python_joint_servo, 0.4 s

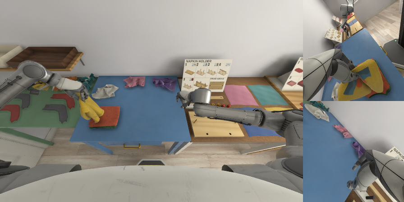R joints 35 61 -69 124 20 -58 64, 544 -204 921, 0 -1 -100, 94 35 -1, 24, tips 14 23 134, 16 78 135, 7 47 80, -11 43 71. L joints 12 73 -7 117 99 -78 -45, 488 413 1044, -1 9 -100, -22 97 9, 0, tips 17 -41 135, 27 -55 136, 6 -55 137, -11 -52 131. Torso joints 840. Base. Head 0 54. Camera 128 1 1529, 58 0 -81, 0 -100 0
right.servo_j([0.617, 1.061, -1.196, 2.170, 0.353, -1.009, 1.115])
right.gripper.move(0.024)
right.move_thumb(0.014, 0.023, 0.134)
right.move_index(0.016, 0.078, 0.135)
right.move_middle(0.007, 0.047, 0.080)
right.move_ring(-0.011, 0.043, 0.071)
left.servo_j([0.211, 1.272, -0.125, 2.041, 1.736, -1.369, -0.791])
left.gripper.move(0.000)
left.move_thumb(0.017, -0.041, 0.135)
left.move_index(0.027, -0.055, 0.136)
left.move_middle(0.006, -0.055, 0.137)
left.move_ring(-0.011, -0.052, 0.131)
torso.move(0.840)
base.move(0.000, 0.000, 0.000)
head.move(0.001, 0.943)

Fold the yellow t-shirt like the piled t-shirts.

left.servo_j([0.200, 1.243, -0.146, 2.149, 1.660, -1.297, -0.623])
left.move_thumb(0.020, -0.062, 0.128)
left.move_index(0.022, -0.043, 0.131)
left.move_middle(0.006, -0.048, 0.133)
